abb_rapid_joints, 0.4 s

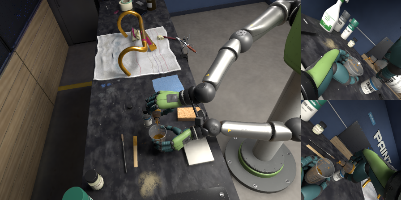R joints 85 -17 -85 23 18 -67 64, 813 17 143, 38 -37 -85, 87 -16 46, 36, tips 15 19 125, 21 70 125, 4 70 125, -13 70 122, -28 90 109. L joints 45 6 -31 59 -20 -22 128, 826 69 59, 70 -69 -20, -70 -71 0, 61, tips 15 -8 124, 21 -85 125, 3 -84 126, -12 -82 122, -27 -82 109. Camera 924 542 825, -12 -66 -75, -95 30 -11
T_ROB_R: MoveAbsJ [85.5,-16.8,-85.2,23.3,17.7,-66.9,64.5], vmax, fine, tool0;
T_ROB_R: g_MoveTo 36.0;
T_ROB_R: Set_thumb [15.4,19.1,124.8];
T_ROB_R: Set_index [21.1,69.7,125.2];
T_ROB_R: Set_middle [3.9,70.5,125.5];
T_ROB_R: Set_ring [-12.6,69.7,121.8];
T_ROB_R: Set_little [-27.8,90.2,108.9];
T_ROB_L: MoveAbsJ [44.6,5.9,-31.0,58.7,-19.5,-22.0,128.1], vmax, fine, tool0;
T_ROB_L: g_MoveTo 61.3;
T_ROB_L: Set_thumb [14.8,-8.2,124.4];
T_ROB_L: Set_index [21.0,-85.0,125.4];
T_ROB_L: Set_middle [3.1,-84.0,125.6];
T_ROB_L: Set_ring [-12.4,-81.7,121.6];
T_ROB_L: Set_little [-27.3,-81.6,109.4];

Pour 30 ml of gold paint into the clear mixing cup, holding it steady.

T_ROB_R: MoveAbsJ [83.6,-7.3,-81.7,39.0,17.1,-68.4,75.3], vmax, fine, tool0;
T_ROB_R: g_MoveTo 21.0;
T_ROB_R: Set_thumb [15.0,33.1,122.5];
T_ROB_R: Set_index [21.0,62.2,123.6];
T_ROB_R: Set_middle [4.1,65.9,124.3];
T_ROB_R: Set_ring [-12.5,67.7,121.1];
T_ROB_R: Set_little [-27.7,90.4,109.0];
T_ROB_L: g_MoveTo 46.5;
T_ROB_L: Set_thumb [14.5,-15.1,124.4];
T_ROB_L: Set_index [20.9,-80.5,125.4];
T_ROB_L: Set_middle [3.0,-82.8,125.5];
T_ROB_L: Set_ring [-12.3,-79.8,121.5];
T_ROB_L: Set_little [-27.2,-81.8,109.3];
